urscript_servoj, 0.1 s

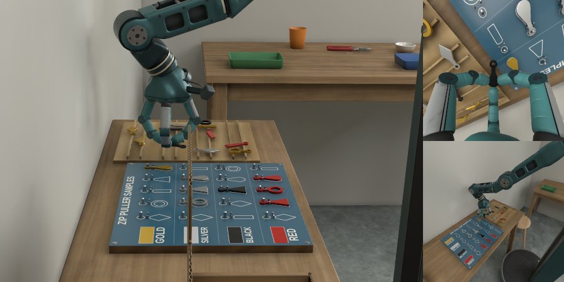R joints -14 41 33 -6 -112 -12, 494 99 846, 1 3 -100, 90 44 2, 17, tips 0 -17 137, 15 8 137, -14 8 137. Torso joints 787. Base. Camera 461 1393 1302, -4 -94 -33, -100 4 2
servoj([-0.2515, 0.7153, 0.5679, -0.1133, -1.9533, -0.2159])
rq_move(226)
set_thumb([0.000, -0.017, 0.137])
set_index([0.015, 0.008, 0.137])
set_middle([-0.014, 0.008, 0.137])
set_torso([0.787])
set_base([0.000, 0.000, 0.0000])

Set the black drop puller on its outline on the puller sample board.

servoj([-0.2535, 0.7299, 0.5309, 0.1213, -1.9536, 0.1594])
rq_move(252)
set_thumb([0.000, -0.014, 0.136])
set_index([0.011, 0.006, 0.135])
set_middle([-0.012, 0.007, 0.136])
set_base([0.000, 0.000, -0.0002])
